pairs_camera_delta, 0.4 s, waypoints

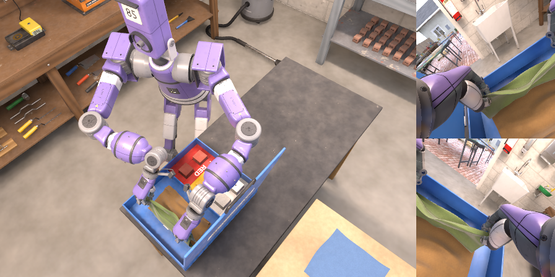R -244 253 1293, 6 55 83, -68 63 -37, 0, tips 16 40 123, 24 55 124, 6 55 124, -10 43 56. L -91 367 1205, 6 55 83, 68 -63 37, 1, tips 17 -40 122, 23 -56 124, 6 -55 124, -10 -43 56. Base. Camera 1300, -6 -55 -83

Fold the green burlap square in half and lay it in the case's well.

R: position x=+34 y=-5 z=+56 thumb thumb_x=+1 thumb_y=+7 thumb_z=-2 index index_x=-2 index_y=-4 index_z=-1 middle middle_x=+0 middle_y=-4 middle_z=-2 ring ring_x=+0 ring_y=+0 ring_z=+0 | L: position x=+35 y=-5 z=+57 rotation rx=+0.1 ry=+0.0 rz=+0.0 grip=-1 thumb thumb_x=+0 thumb_y=-6 thumb_z=-2 index index_x=-1 index_y=+2 index_z=-1 middle middle_x=+0 middle_y=+2 middle_z=-1 ring ring_x=+0 ring_y=+0 ring_z=+0 | base forward=+0 left=+0 turn_left=+0.0
